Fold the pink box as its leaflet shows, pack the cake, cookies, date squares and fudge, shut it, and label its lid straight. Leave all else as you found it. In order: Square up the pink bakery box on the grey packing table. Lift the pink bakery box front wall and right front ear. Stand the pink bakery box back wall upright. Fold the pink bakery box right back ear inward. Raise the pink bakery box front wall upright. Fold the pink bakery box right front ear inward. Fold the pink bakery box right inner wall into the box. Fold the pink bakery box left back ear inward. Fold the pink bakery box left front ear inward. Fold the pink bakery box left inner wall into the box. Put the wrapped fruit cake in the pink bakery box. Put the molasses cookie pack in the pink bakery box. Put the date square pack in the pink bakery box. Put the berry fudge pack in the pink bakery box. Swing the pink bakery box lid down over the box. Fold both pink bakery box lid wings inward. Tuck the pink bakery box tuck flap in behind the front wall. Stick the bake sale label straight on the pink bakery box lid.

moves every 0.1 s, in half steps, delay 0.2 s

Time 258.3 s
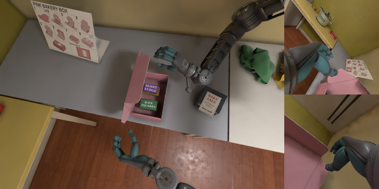C571 R506632336410523537479403510049t515515624i521579625m504579625r487579621e612628384 L469638252467514593591478536049t515485625i521422625m504422625r487421622e586604178

R471530523478502470500e509508492
R471534523474502469500e510510490
R474536520469500468500e509510492
R475534516465496467500e509508492
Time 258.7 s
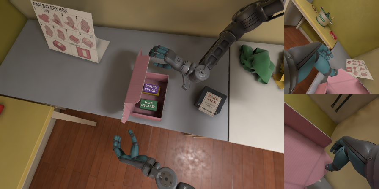C571 R501639341418544535462411523049t515515624i521579625m504579625r487579621e613629383 L469638252467514593591478536049t515485625i521422625m504422625r487421622e586604178

R479532511461494469500e510508490
R479528507457492471500e510508490
R483520502454490474500e513508490
R485508496449488480500e513508490
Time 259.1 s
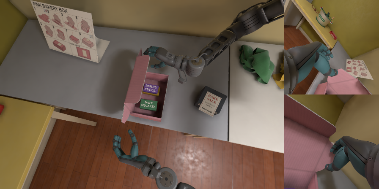C571 R496647344431570518442431543049t515515624i521579625m504579625r487579621e615631381 L469638252467514593591478536049t515485625i521422625m504422625r487421622e586604178

R491504495447486483500e517510491
R496504499446488488500e520512491
R499504504443490491500e526512487
R503500510444494494500e528514487
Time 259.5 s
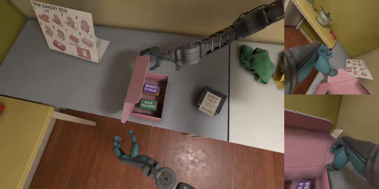C571 R493651342443581484428461558049t515515624i521579625m504579625r487579621e618633379 L469638252467514593591478536049t515485625i521422625m504422625r487421622e586604178

R506494518444496499500m500500501e531514486
R507490526446500503500e531514486
R508486535449502506500e531512486
R508482542453506508500e530510488
